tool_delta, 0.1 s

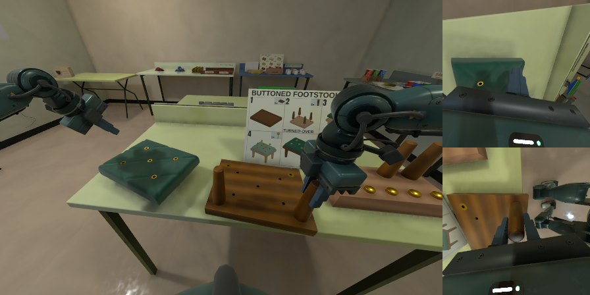R 210 289 220, 1 100 0, 2 0 -100, 30. L -378 248 461, 25 84 48, 38 -54 75, 0. Base. Camera 1203, 0 57 82, 100 0 0

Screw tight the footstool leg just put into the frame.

R500500501500500500514 L500500500 B500500500
